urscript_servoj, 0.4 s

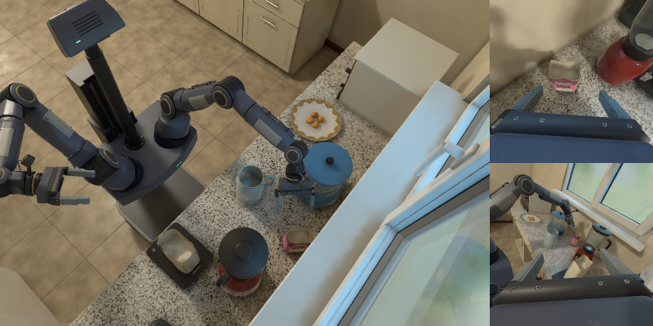R joints 11 -41 -23 109 40 86 73, 237 -287 430, 68 68 -28, 72 -54 43, 110. L joints -7 47 -13 54 23 54 121, 715 147 199, 46 -45 -77, -71 -70 -1, 110. Torso joints 507. Camera 810 -320 1364, -27 38 -89, 76 65 4
servoj([0.1866, -0.7235, -0.4007, 1.8998, 0.7046, 1.4927, 1.2728]) # right
rq_move(0) # right
servoj([-0.1273, 0.8178, -0.2215, 0.9367, 0.3969, 0.9420, 2.1098]) # left
rq_move(0) # left
set_torso([0.507])

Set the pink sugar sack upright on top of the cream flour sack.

servoj([0.1863, -0.7247, -0.4013, 1.8996, 0.7044, 1.4943, 1.2730]) # right
servoj([-0.0990, 0.9973, -0.2382, 0.6971, 0.3813, 1.0343, 2.1481]) # left
